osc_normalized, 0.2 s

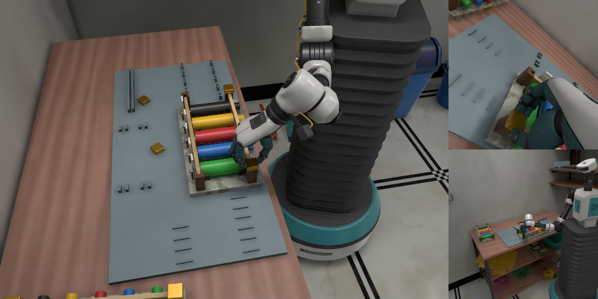R 501 -290 919, -1 0 -100, 31 -95 0, 24, tips 15 28 123, 24 66 125, 7 67 125, -10 43 56, -22 42 51. Base. Camera 1118 -247 1621, -67 -12 -73, -17 99 -1

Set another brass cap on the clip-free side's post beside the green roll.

[0.002, 0.003, -0.006, 0.000, 0.000, 0.000, 0.81, 0.000, 0.000, 0.000, 0.000, 0.000, 0.000, 0.000, 0.000, 0.000, 0.000, 0.000, 0.000, 0.000, 0.000, 0.000, 0.000, 0.000, 0.000]
